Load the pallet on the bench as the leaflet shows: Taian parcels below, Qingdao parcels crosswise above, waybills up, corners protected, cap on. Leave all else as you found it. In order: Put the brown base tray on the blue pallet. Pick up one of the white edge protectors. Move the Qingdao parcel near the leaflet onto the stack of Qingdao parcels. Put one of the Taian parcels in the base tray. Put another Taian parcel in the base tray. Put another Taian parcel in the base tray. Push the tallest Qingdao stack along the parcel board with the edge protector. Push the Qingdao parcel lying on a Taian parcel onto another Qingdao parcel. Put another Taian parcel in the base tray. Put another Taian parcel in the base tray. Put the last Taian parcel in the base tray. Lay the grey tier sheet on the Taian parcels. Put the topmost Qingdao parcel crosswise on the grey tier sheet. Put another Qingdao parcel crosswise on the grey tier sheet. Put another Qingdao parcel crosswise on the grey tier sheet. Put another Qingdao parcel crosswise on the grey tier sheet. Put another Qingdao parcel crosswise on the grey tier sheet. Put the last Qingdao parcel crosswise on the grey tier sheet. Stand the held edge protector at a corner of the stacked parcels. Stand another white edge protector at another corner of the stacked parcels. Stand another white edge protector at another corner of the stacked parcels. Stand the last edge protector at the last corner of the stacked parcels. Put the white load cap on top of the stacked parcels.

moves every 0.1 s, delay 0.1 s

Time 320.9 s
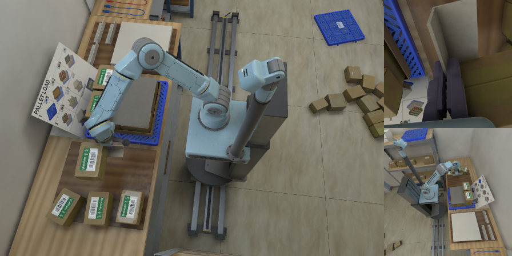C567 R413790352498600491496491401002e462702410

R512499559e524488535
R512499558e525490532
R511500557500501500500e526492530
R511500558e526493529
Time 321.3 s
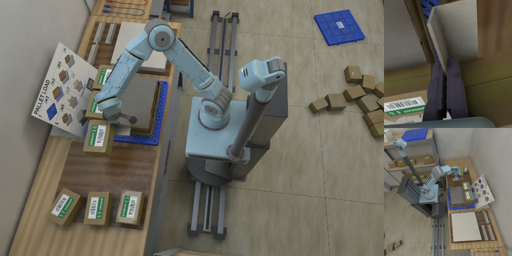C567 R418790381498599490494490401002e476695430

R512499558500502501500e527494527
R512499558e527495526
R512500559500501500500e526498525
R512500558500501500500e524499524
